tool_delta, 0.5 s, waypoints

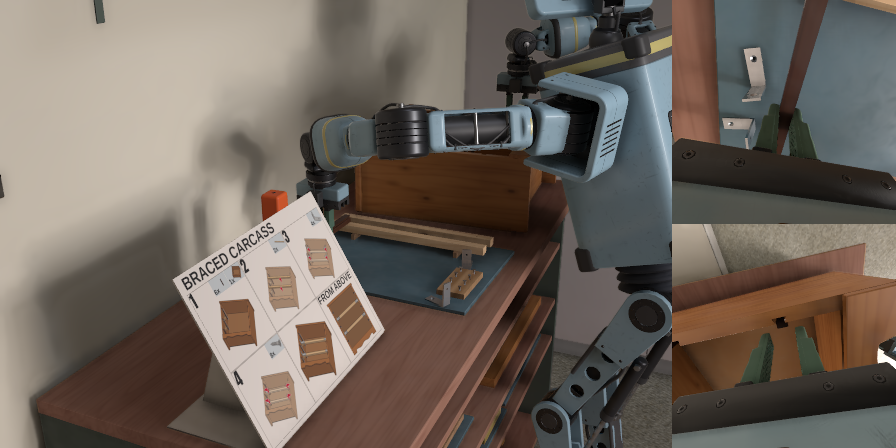R 497 553 2228, 0 100 0, 91 0 -41, 28. L -42 685 1705, 2 100 2, 86 0 -51, 13. Base. Camera 750, -1 36 93, 100 2 0

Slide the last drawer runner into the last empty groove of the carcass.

R499500476500500500500 L595527322487521519487 B500500500
